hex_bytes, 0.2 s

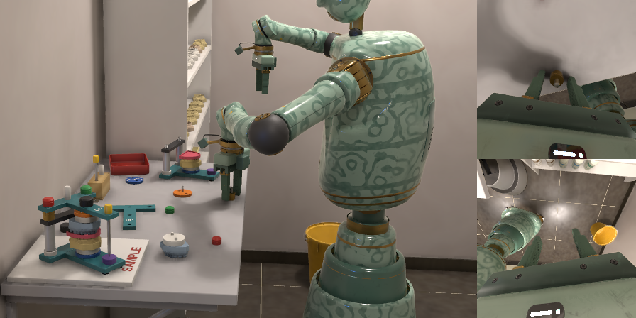R 94 439 2420, 0 100 -1, -26 1 96, 60. L -1 619 1813, 0 100 0, 54 0 84, 44. Base. Camera 1486, 1 28 96, 100 -3 0

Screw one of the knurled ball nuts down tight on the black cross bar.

80080080080080080074C8037FE809800800800F5D800800800
